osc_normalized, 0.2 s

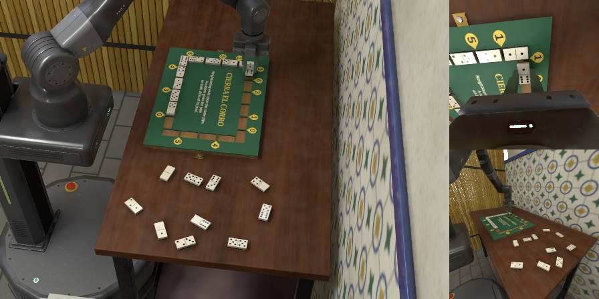R 555 345 44, 0 0 -100, 100 1 0, 23. Base. Camera 659 -1175 1373, -8 66 -75, 99 13 1

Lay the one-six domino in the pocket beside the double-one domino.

[-0.001, 0.007, -0.031, 0.000, 0.000, 0.000, 0.72, 0.000, 0.000, 0.000]
